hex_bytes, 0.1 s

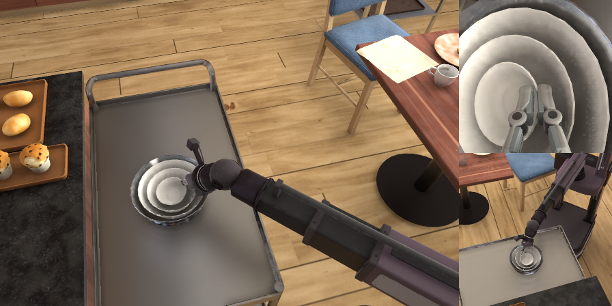R -126 838 527, -61 71 35, 73 34 59, 2. Camera 1757, 0 80 60, 100 0 0

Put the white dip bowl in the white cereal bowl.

80080480781A8007E7D24
